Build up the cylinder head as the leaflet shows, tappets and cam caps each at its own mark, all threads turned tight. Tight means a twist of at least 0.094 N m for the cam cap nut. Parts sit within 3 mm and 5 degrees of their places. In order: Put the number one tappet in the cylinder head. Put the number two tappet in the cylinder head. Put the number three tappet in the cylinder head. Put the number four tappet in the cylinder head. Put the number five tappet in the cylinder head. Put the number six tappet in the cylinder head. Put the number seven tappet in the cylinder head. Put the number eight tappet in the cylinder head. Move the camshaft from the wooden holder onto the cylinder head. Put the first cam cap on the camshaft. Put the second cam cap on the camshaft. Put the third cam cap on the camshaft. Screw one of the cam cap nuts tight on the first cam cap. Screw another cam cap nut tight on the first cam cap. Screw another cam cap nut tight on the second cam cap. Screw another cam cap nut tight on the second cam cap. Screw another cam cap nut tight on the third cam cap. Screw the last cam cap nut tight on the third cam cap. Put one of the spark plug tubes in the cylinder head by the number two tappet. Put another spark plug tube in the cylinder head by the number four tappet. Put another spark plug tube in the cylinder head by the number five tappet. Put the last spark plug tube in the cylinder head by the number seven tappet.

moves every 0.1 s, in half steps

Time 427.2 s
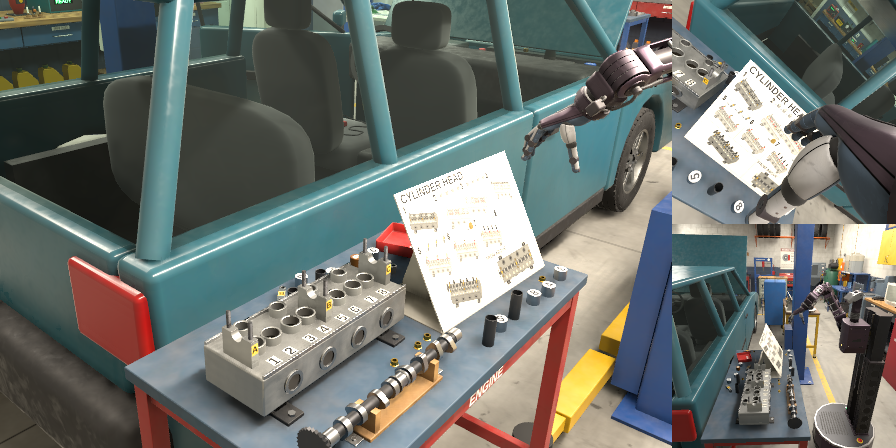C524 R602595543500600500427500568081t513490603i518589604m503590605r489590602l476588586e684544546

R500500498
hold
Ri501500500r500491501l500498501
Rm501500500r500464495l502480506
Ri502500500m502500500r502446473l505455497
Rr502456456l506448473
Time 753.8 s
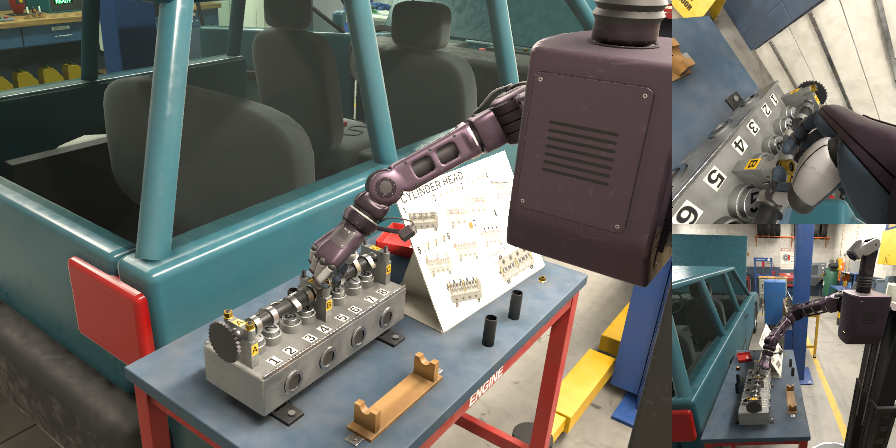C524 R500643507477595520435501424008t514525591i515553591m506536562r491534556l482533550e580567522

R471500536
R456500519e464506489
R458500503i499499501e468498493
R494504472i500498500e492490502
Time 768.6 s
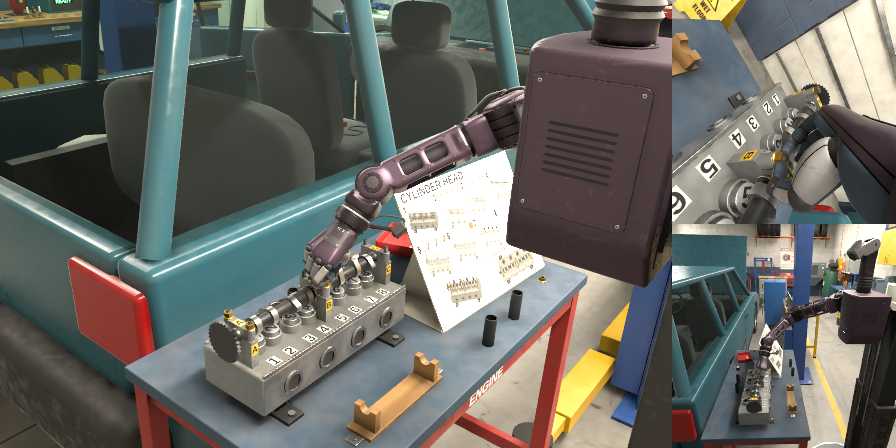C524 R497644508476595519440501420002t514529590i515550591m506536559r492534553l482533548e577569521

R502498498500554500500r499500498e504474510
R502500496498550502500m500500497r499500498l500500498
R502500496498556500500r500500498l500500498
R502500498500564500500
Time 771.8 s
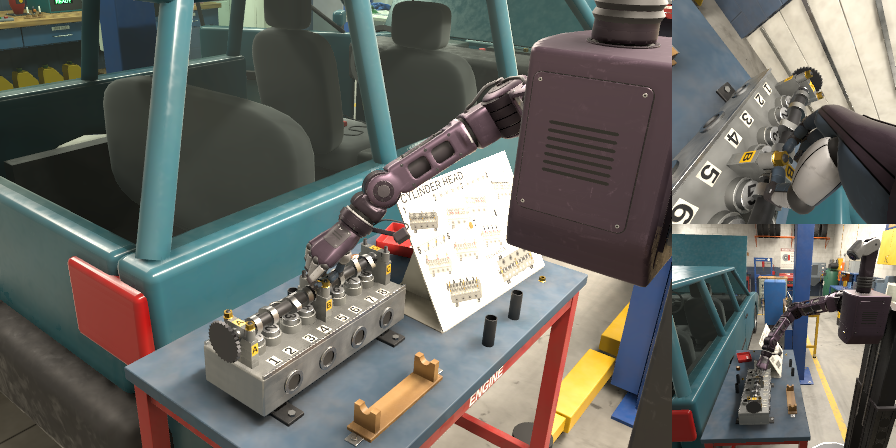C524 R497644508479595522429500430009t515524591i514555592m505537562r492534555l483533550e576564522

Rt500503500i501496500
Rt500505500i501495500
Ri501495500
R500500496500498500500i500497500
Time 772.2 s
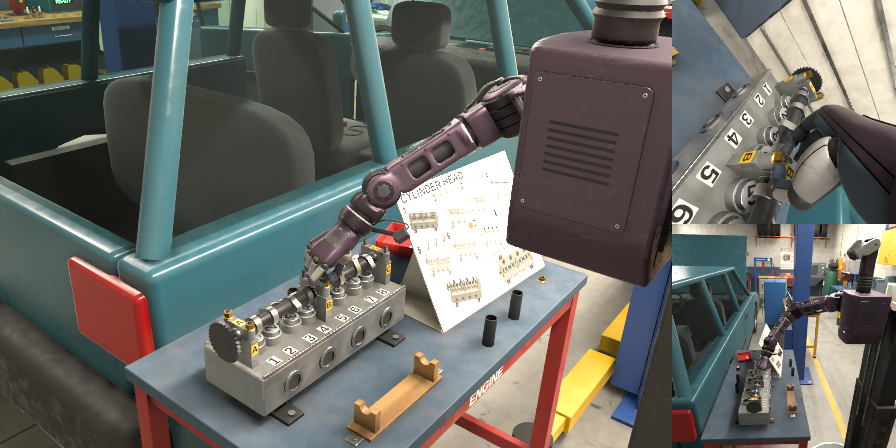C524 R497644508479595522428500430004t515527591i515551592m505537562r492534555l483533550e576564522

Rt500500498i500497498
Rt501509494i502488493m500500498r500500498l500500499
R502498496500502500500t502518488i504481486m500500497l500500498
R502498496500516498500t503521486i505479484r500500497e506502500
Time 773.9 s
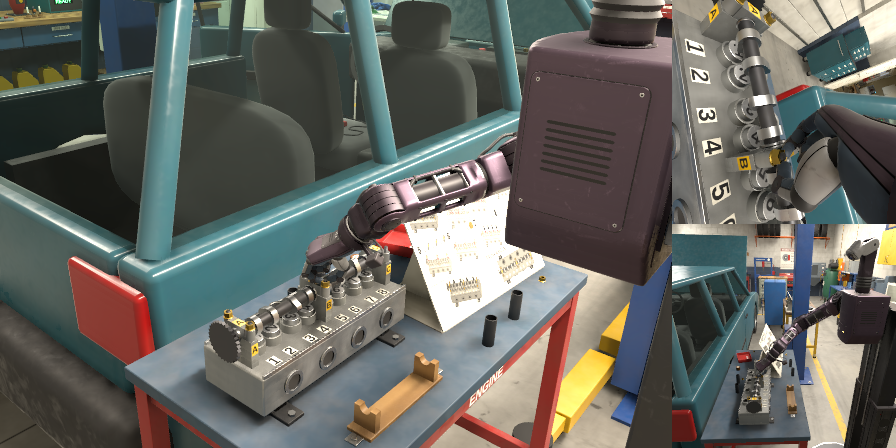C524 R498644510503595530401500510000t512531590i515547591m506537553r491534548l482535543e583585513

R502498496t501503498i501496498m500501500r501500500
Rt500498500i500501500m500500501r500500501
R500496496t500496500i500504500m500499501r500499501
R500486496t500494500i499506500m500499501l500500501
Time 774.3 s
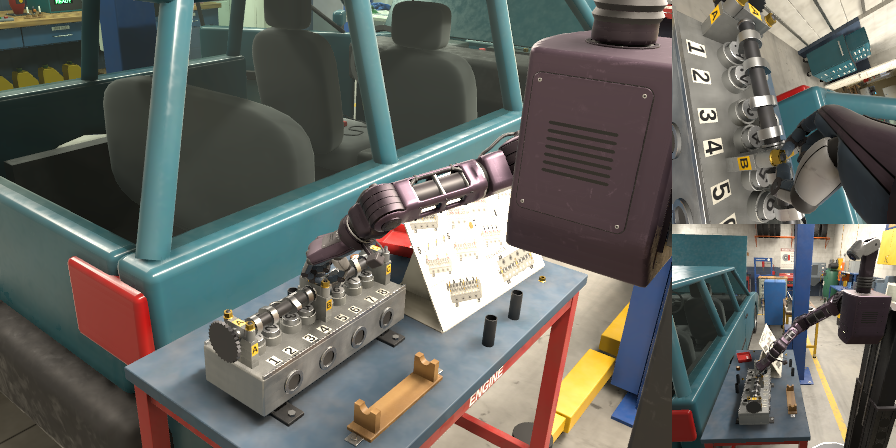C524 R498643509503595530400500510002t511529590i515550592m506537554r492534549l482535543e583585513

R500476498t502494500i499506499m500499504r500500503l501498502
R502476494502500498500t502496500i499504500m500500505r500500503l500498504
R502490492t502499500i500501500m500500505l500499503
R500510490m500500505r500500502l500500502
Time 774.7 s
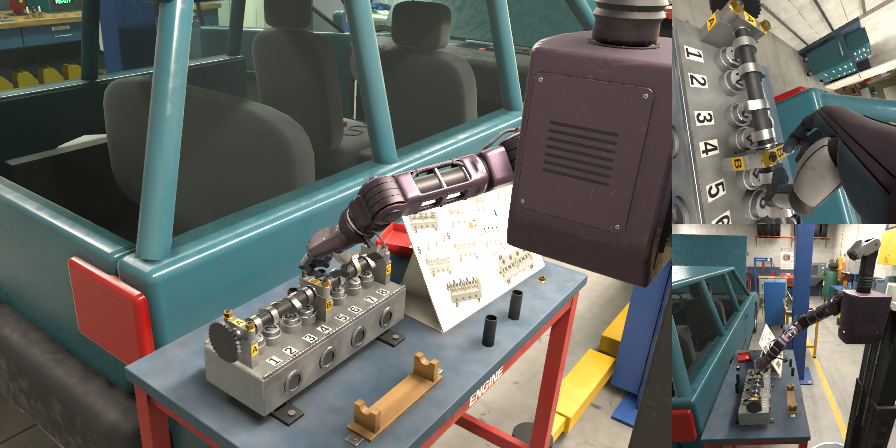C524 R498640509504595531400501509010t513524590i514555591m506536559r492534551l482533546e583584514

R500524494l500500501
R500522496r500500502l500500501
Rl500500501
Rr500500502l500500501
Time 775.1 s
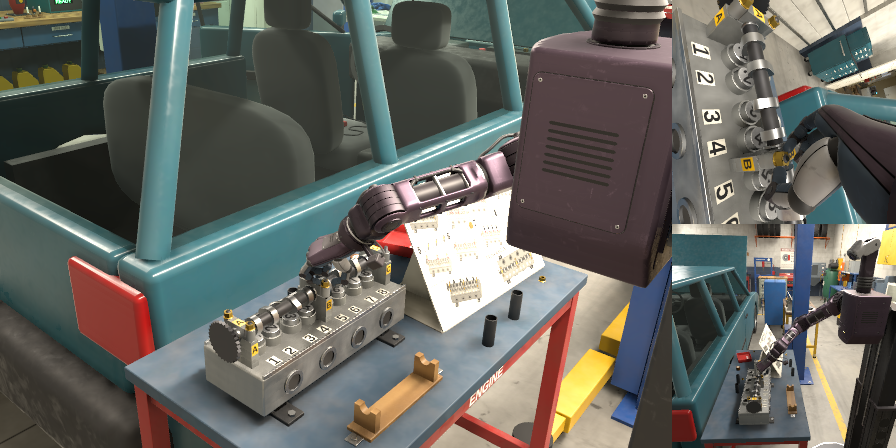C524 R498644508504595531400501509009t514524590i515555592m506536562r492534553l482533547e582585513

Rr500500502l500500501
Rl500500501
Rl501500502
hold
R500500500
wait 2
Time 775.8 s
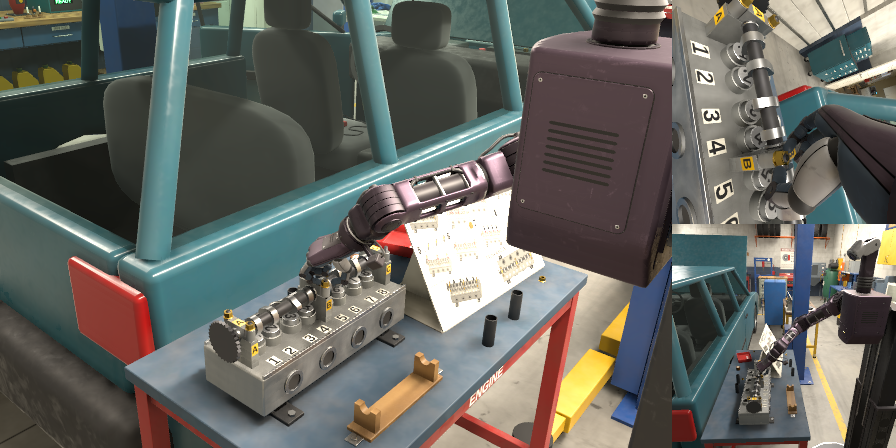C524 R498644509504595531400501509009t514524590i515555592m506536562r492534555l482533550e582585513

hold
R498500496502468502500e508476518
R498500496500436502500
R500500496500414500500
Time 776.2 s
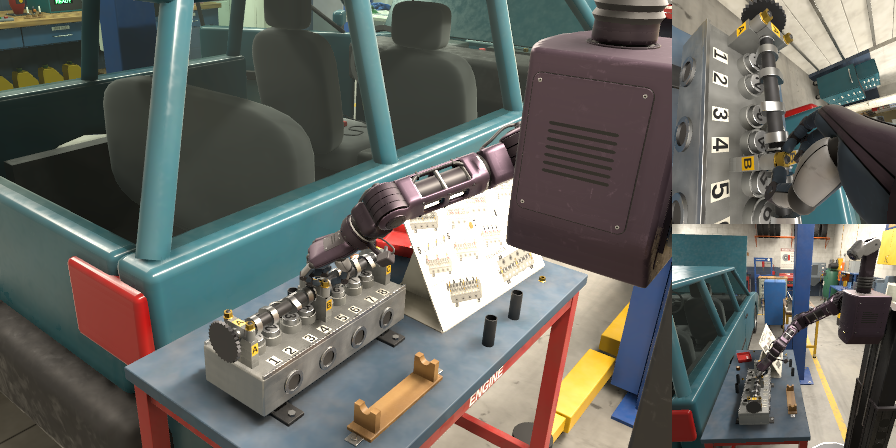C524 R498644508495595531401500484009t514524590i515555592m506536562r492534555l482533550e583582515

R500498496498412500500
R500498498498426502500
R498496498498442502500
R500498500500452500500
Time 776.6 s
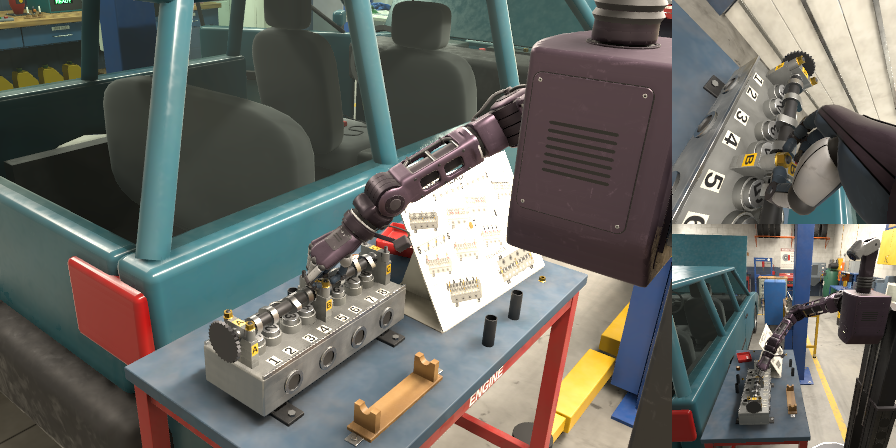C524 R497644508482595525419500441009t514524590i515555592m506536562r492534555l482533550e580568522

R500496500502460500500e472462508
R500498502502476500500
R500498494498488500500
hold
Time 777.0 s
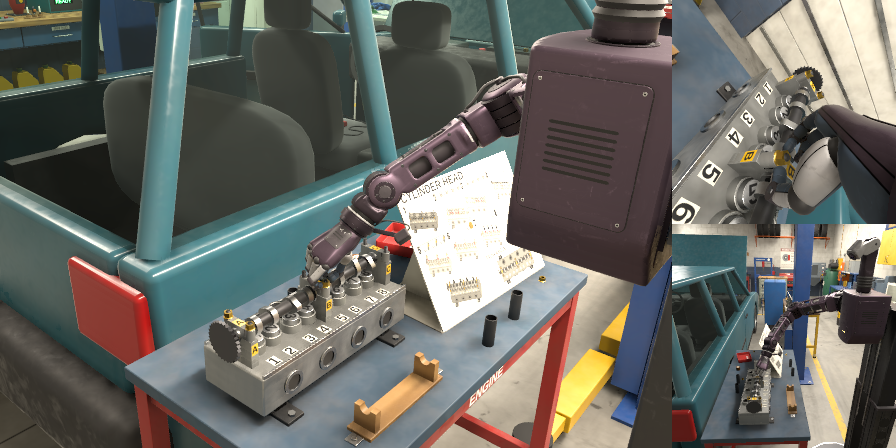C524 R497644508478595522429500430009t514524590i515555592m506536562r492534555l482533550e576564523

hold
R500500496t501501500i500499500
Rt500504500i500495500
R500500494
Ri500495500
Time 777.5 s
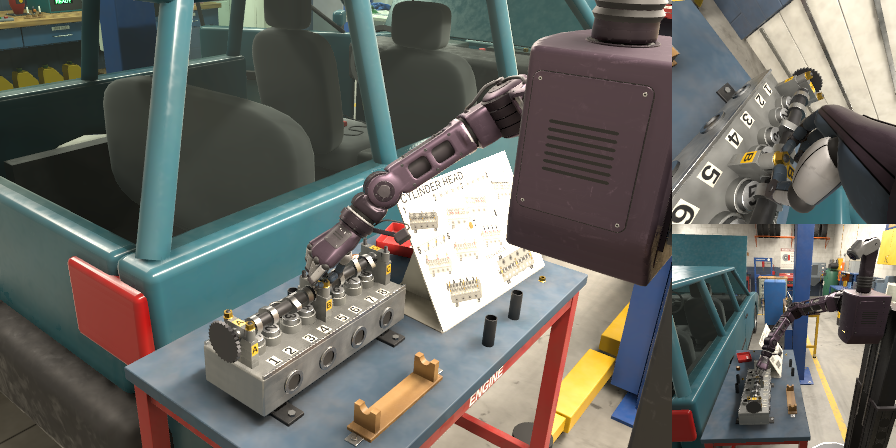C524 R497644508478595522429500430005t514527590i515552592m506536562r492534555l482533550e576564523

Rt500502501i500501500
Rt501506497i501492496m500500499r500500499l500500499
R502498496502504498500t503515491i504484489m500500498r500500497l500500498
R502500496502516498500t503521485i505478483m500500497e500496502
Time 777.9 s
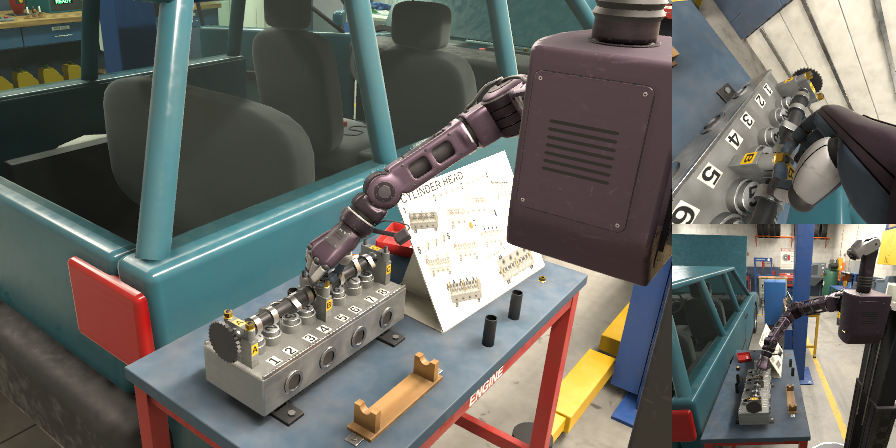C524 R497644508478595522428500430002t514528590i515550591m506536561r492534554l482533549e576564523

R500500494500532500500i505479484m500500497l500500498e518518498
R502498494500544500500t504522485i505478484m500500497r500500498l501500498e538552489
R502498494500554500500m500500497r500500498
R502500496500562500500t505523484r500500498l500500498
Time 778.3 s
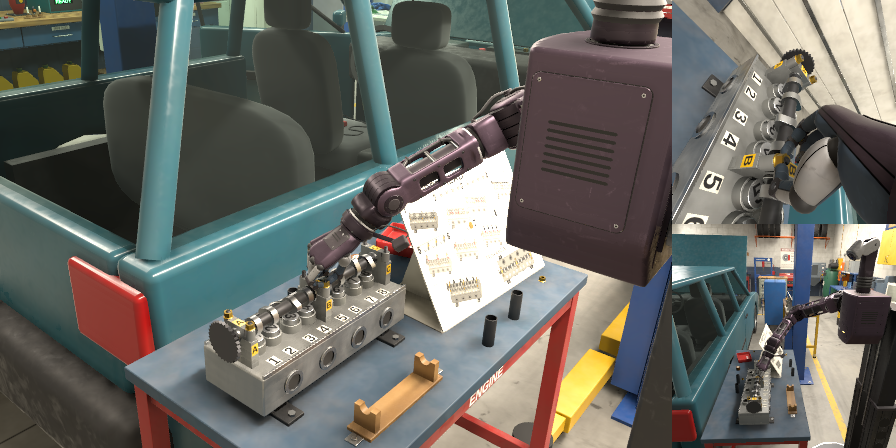C524 R497644508485595527413501450002t512528591i516549591m506536557r492534552l483533547e581571521

R502500496500566500500m500500497r500500498l500500498
R500500498502568500500
R500500498502568500500t507523483m500500498r500500498l500501498
R502498500502564500500
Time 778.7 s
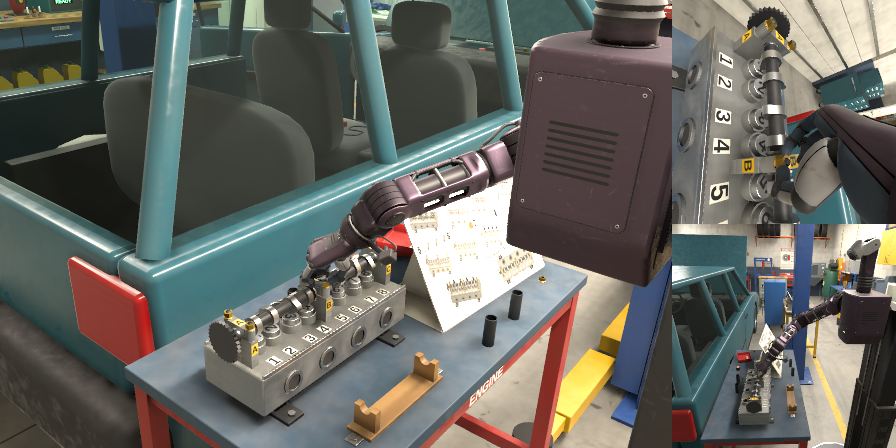C524 R497644508497595531400500491002t510528591i516549591m506536554r492534549l482534545e583582515

R502498500500542500500
R502498500500520500500t509523482i504479485m500501499r500501499l500501499
hold
hold
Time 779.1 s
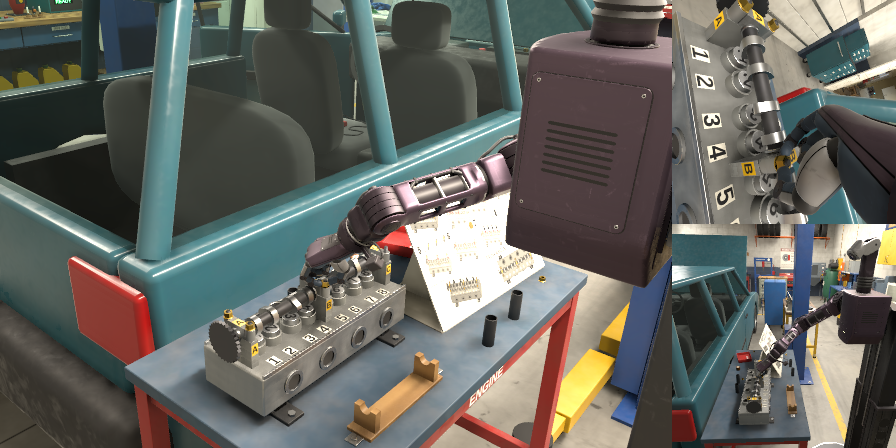C524 R497644508502595530400500509002t509528591i516549591m506537553r492534548l482535543e582586512

Rt511524482m500501499
R504500500t505512493i501489494
R504500502502500496500t500499500i500499500m500499500
Rt500497500i500502500m500499501
R504500502502496496500t501496500i500504500
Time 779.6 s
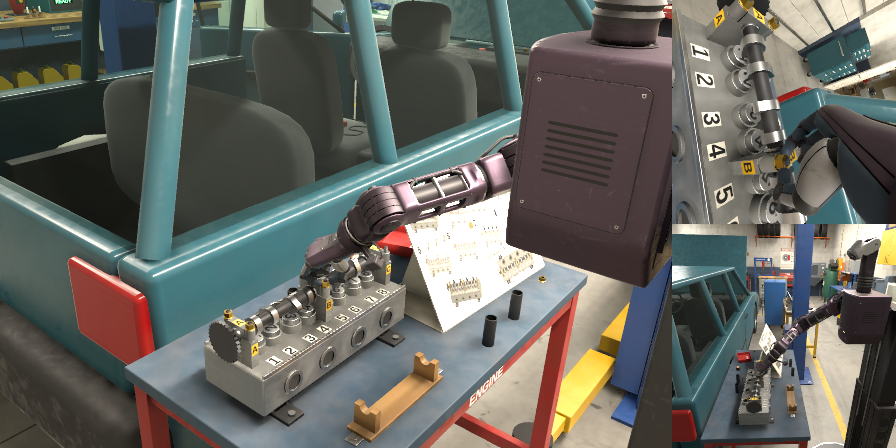C524 R498644508503595531400500509004t509527591i516550592m506537553r492535548l482535543e582586512

R504500498500466498500t502495500i500506500m500500503r500500502l500499502
R502500496500432500500t504497499i499506500m500500505r500500503l500498503
R502500498500408500500t504500499m500500505r500499503l500498504
R500498498500408500500t503501499i499500500m500500505r500499505l500499503e483414546
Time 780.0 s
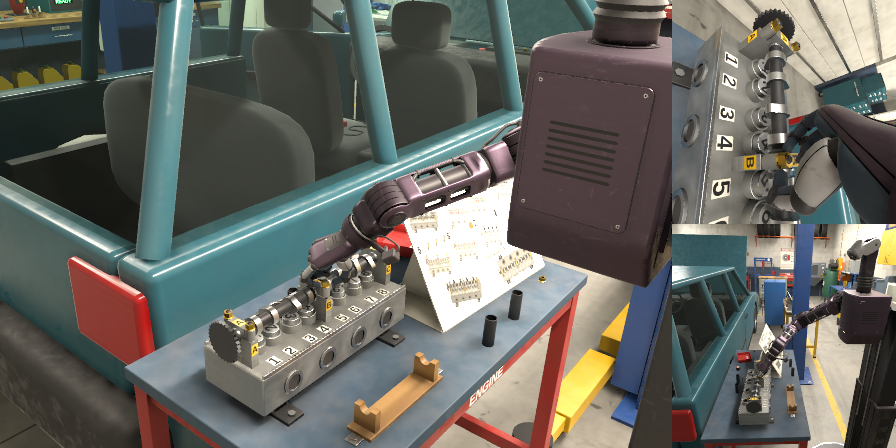C524 R498644508493595531403502474011t512523591i515557591m506537558r492534550l482533546e584579517

R498496500500438502500t502501500m500500504
Ri500498500r499501503l500500501
Rm500500502r499500502l501500503
R502498498
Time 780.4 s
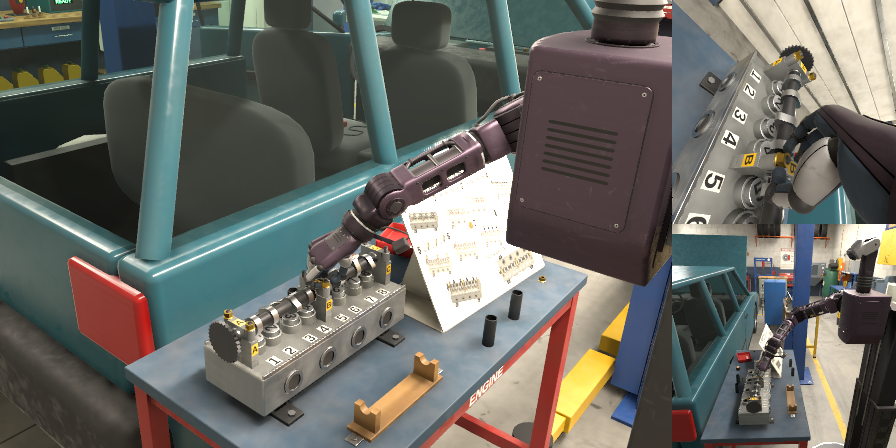C524 R497644508485595528414501449010t514524591i515555591m506537562r491534555l482533548e581571521

Rr500500501
hold
R498498498500498500500t501504500i501495500
R498498498498498500500
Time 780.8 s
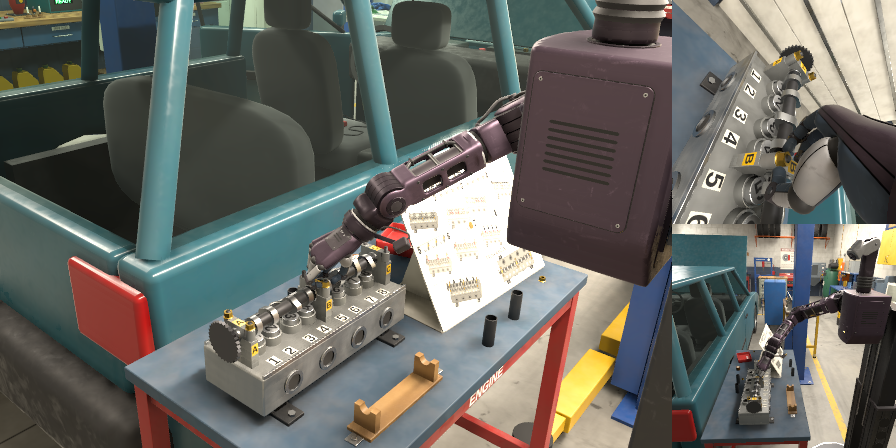C524 R498644508485595528414501449008t514525591i515554592m506537562r492534556l482533550e581571521

R498498498i500495500
Rt500502500i499501500
R500498498t500498500i500499500
Rt501506496i502491495m500500499r500500499l500500499
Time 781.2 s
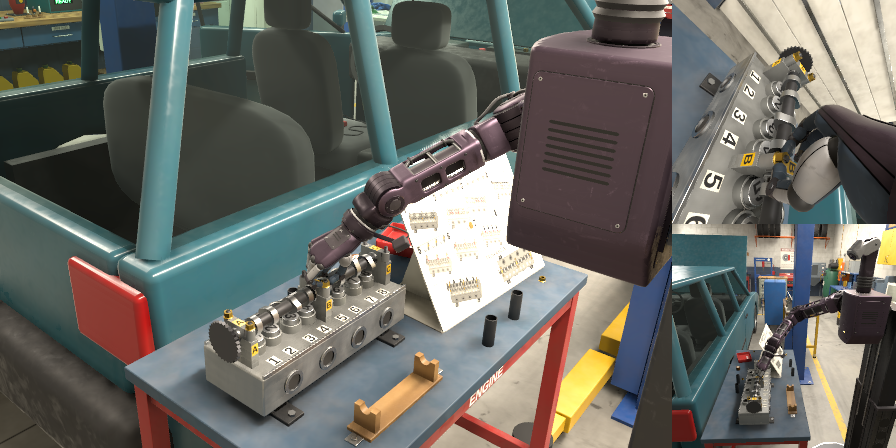C524 R497644508484595527414500449005t515527591i515552592m506537562r492534556l482533550e581570521

R500500496500512500500t502515491i504482489m500500497r500500497l500500498
R500500496500534500500t503521486i505478483
R500500496500556500500i505480485m500500497l501500498
R500500496500566500500t503522486i505478484m500500497r500500498l501500498
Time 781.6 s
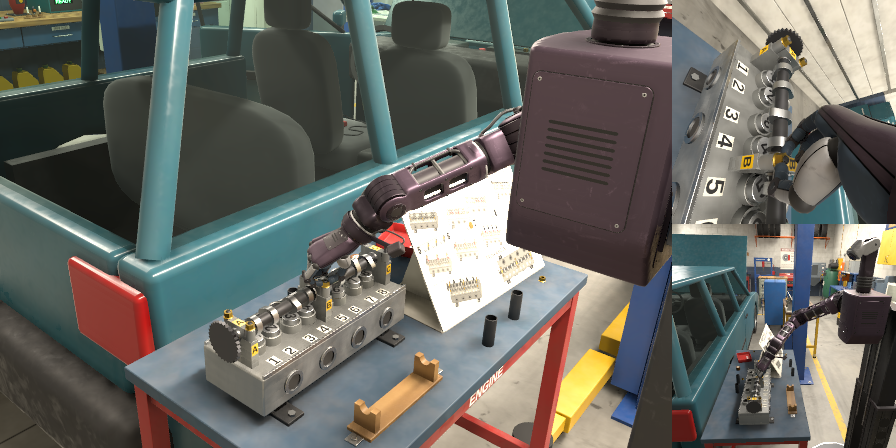C524 R497644508491595529404500470003t513528590i515550591m506537559r492534553l483533548e583576519

R500500498500568500500r500500498
R500500498500568500500t506522484m500500497r500500498l500500498
R502500500500568500500r500500498l500500498
R502500498502568500500e475536468
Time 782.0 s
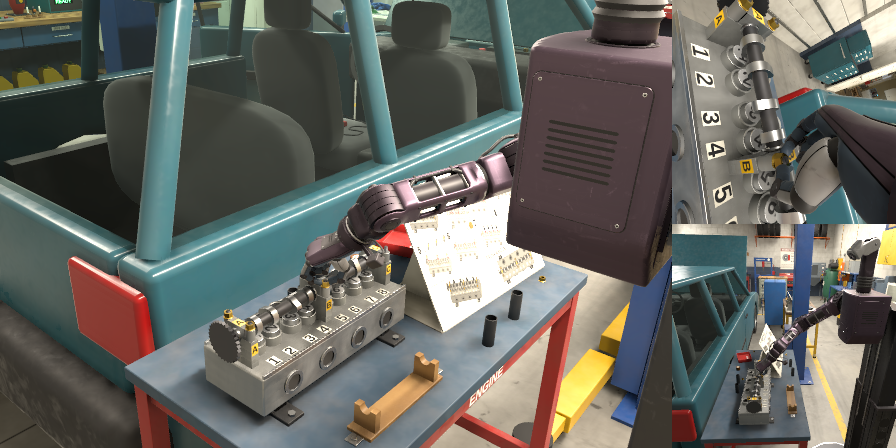C524 R498644509504595530401500514002t512529591i516549591m506537555r492534551l482533545e583586512

R502500496502554500500m500500498r500500498l500500498
R500500494502532500500
hold
R498498488i505481486m500501499r500501499l500501499
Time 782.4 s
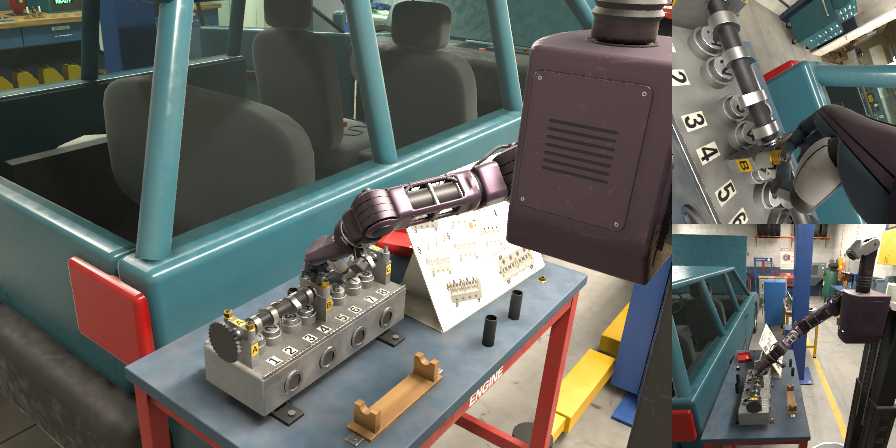C524 R498644510510595529406500533000t512530590i516547591m506537554r492534549l482533544e579589509

hold
Rt505516490i503485490
R500498488t502506497i501494497
Rt500499500i500501500m500499501r500499501l500499500
Rt500496500i500503500
R500500490498494500500t500494500i499505499
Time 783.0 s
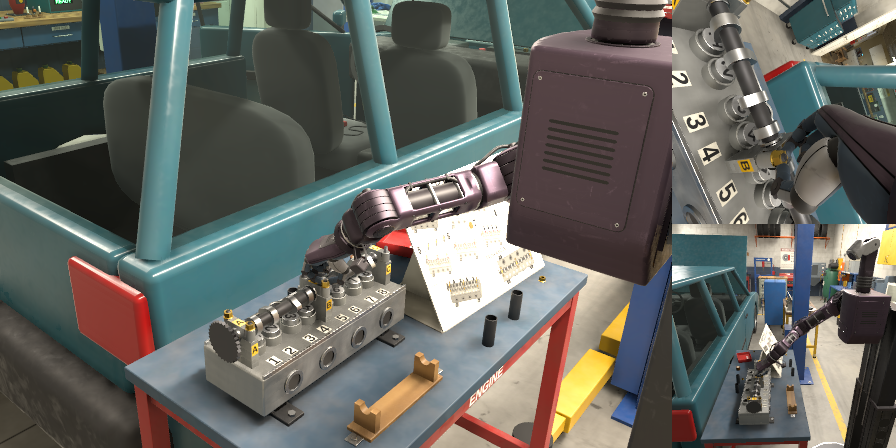C524 R498644509510595529406500533003t511528590i515550592m506537554r492534549l482533543e579589509

R500500494488466502500t502494500i499505499m500500504r500500503l500500503
R502500498478436502500t503496500i499505500m500500505l501499503
R502498502472422502500t502499500i499503500m500500505r500499503l501500505
R502498502472422500500i500500501m499500505r500500502
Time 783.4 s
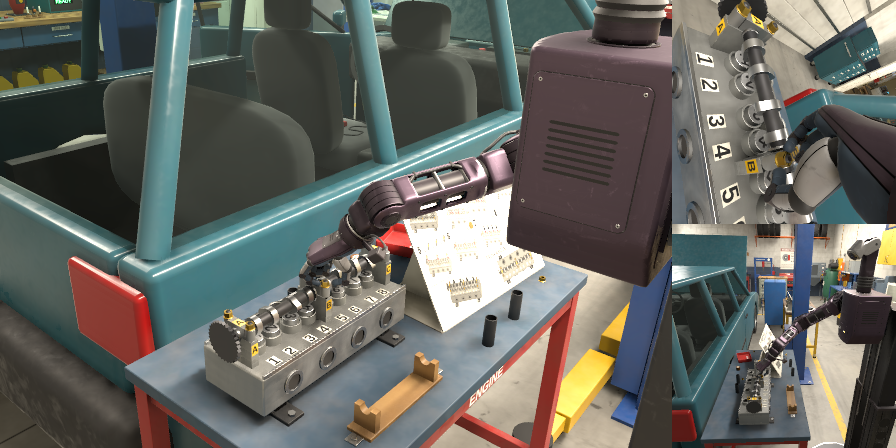C524 R498644508503597522400502507011t514523590i515555591m506537558r492533552l482533546e584583514

R498498502474428498500r500500502
R496498502476432496500t500501501e472460520
R496498504476436494500m500500501r500500502l500500501
R496496500482452496500l500500501
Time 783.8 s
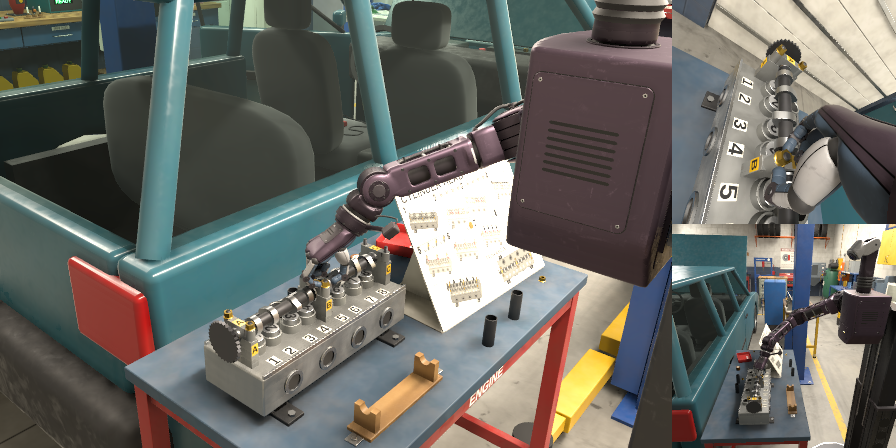C524 R498644508500600504410502457009t514524591i515555592m505536562r492533554l482533549e579575519

hold
Rr500501501
hold
hold
